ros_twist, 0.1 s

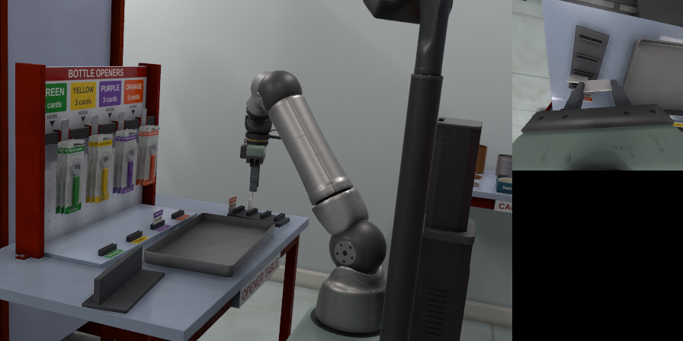R 420 -418 890, 0 -1 -100, -26 96 -1, 49. Base. Camera -155 1239 1279, 32 -93 -19, -94 -34 7

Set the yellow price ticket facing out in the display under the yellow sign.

twist: {linear: {x: 0.088, y: 0.245, z: 0.002}, angular: {x: 0.02, y: 0.06, z: 2.02}}
gripper: {position: 0.039}
cmd_vel: {linear: {x: 0.000, y: 0.000}, angular: {z: 0.00}}
